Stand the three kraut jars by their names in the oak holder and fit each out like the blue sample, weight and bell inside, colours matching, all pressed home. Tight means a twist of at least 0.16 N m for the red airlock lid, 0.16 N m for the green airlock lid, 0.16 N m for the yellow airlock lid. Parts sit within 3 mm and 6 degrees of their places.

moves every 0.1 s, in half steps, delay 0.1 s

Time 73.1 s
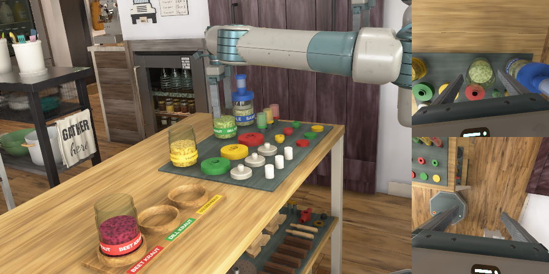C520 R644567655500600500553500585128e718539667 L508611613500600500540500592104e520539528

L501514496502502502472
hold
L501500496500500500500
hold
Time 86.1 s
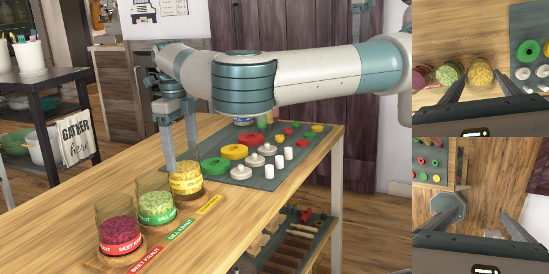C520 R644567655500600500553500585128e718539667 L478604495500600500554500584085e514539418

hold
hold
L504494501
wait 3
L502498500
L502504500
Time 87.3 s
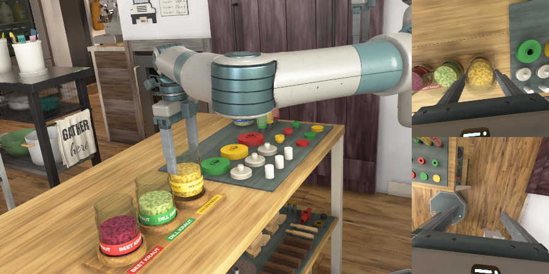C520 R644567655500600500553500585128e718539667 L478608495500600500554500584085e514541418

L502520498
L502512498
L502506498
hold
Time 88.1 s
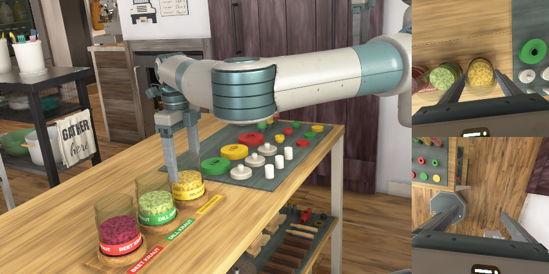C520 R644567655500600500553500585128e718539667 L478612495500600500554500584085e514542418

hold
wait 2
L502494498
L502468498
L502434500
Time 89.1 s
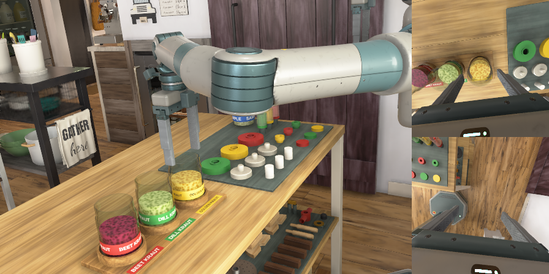C520 R644567655500600500553500585128e718539667 L479594496500600500553500585099e514535419

L598500579500478500460e480484547
L607546585500470498460
L609574586500464498470
L607586585500462498500
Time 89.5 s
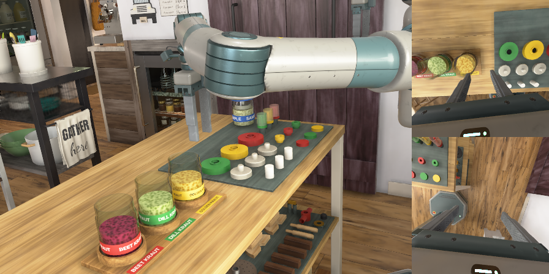C520 R644567655500600500553500585128e718539667 L495594510499600500542501591042e511534428

L601596582500462498500
L593604574502462498500e471536580
L571604553502468498500e479538563
L546592532502474498500
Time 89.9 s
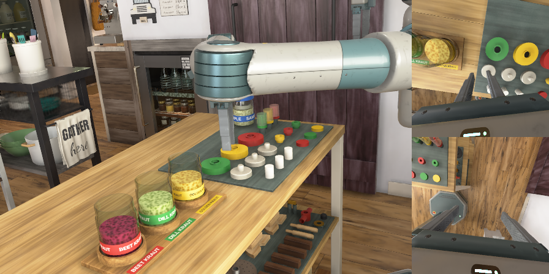C520 R644567655500600500553500585128e718539667 L511611523499600499521501598036e506539440

L523560515
L509530504
hold
hold
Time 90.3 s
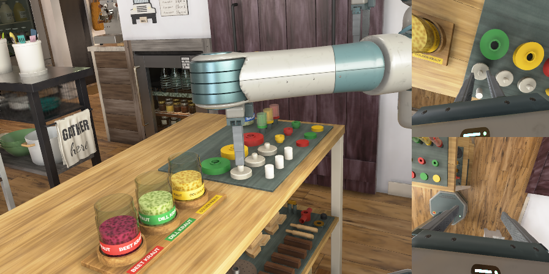C520 R644567655500600500553500585128e718540667 L516621527500600500512500599036e505543443

hold
hold
hold
L498498498
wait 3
L500516498
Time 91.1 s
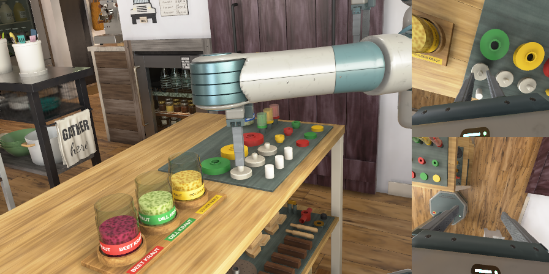C520 R644567655500600500553500585128e718540667 L515621527500600500512500599036e505543443

L498530498
L500534498
L500526498
hold
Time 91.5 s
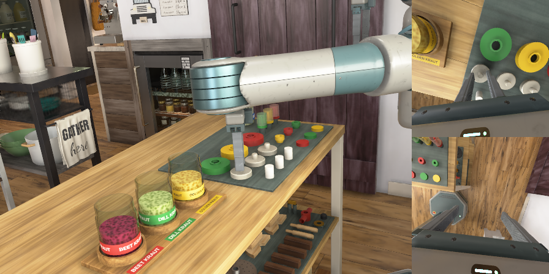C520 R644567655500600500553500585128e718540667 L515626527500600500512500599036e505545443

L500506498500500500472
hold
hold
hold
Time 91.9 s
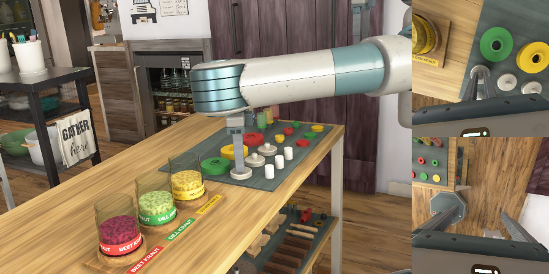C520 R644567655500600500553500585128e718540667 L515627527500600500512500599016e505546443

L500496498
L501472496
L497440493
L487400483
L478374469e514438462
L461368451
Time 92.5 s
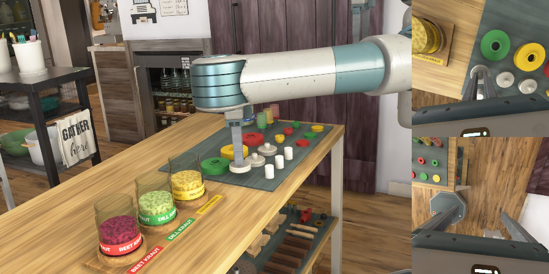C520 R644567655500600500553500585128e718539667 L514616525500600500512500599016e506540440

L447374432
L430394414
L418412401
L410434392e537490418
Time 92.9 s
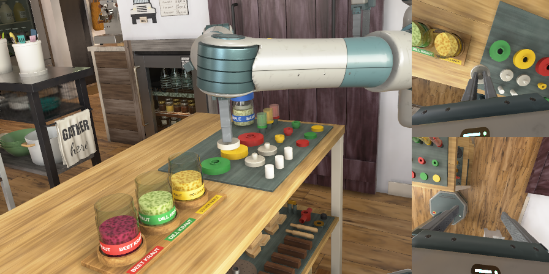C520 R644567655500600500553500585128e718539667 L504596514500600500512500599016e511533427

L407450385500500502500e539496422
L404464382
L402474380
L400484379
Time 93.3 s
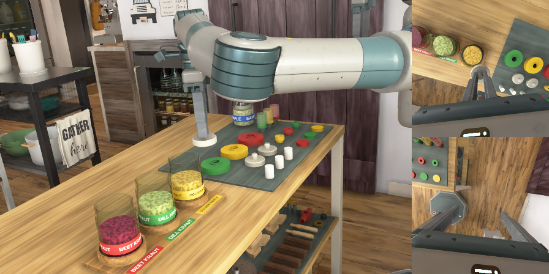C520 R644567655500600500553500585128e718539667 L488588495501600501512499599016e517533414

L399488377
L399492377e521510466
L401494377e515504477
L401498377e509502486
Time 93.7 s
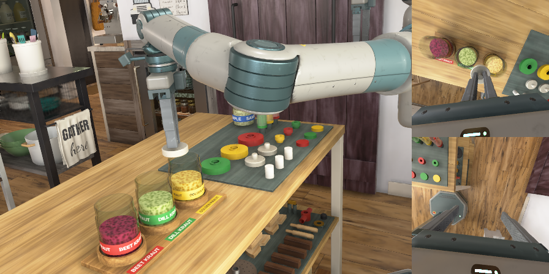C520 R644567655500600500553500585128e718539667 L471586474501600501512499599016e522535407

L400504379e503502495
L400512379
L403522386
L421536406
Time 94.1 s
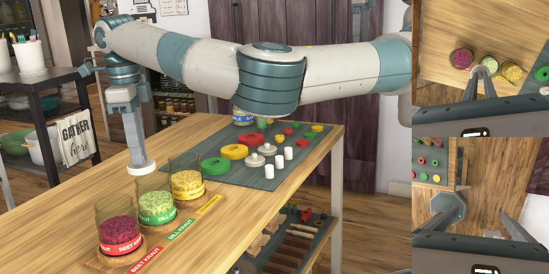C520 R644567655500600500553500585128e718539667 L454587454501600501512499599016e522536406

L443544431
L469534461
L485518483
L497504495
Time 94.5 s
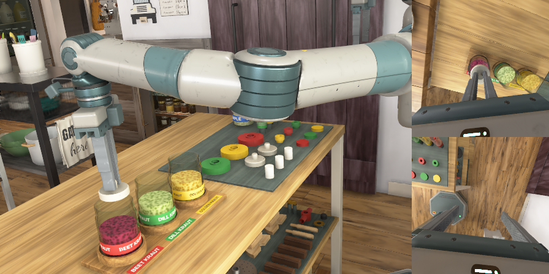C520 R644567655500600500553500585128e718539667 L445593443500600501512499599016e521538407

hold
hold
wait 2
L504496501
L504496503
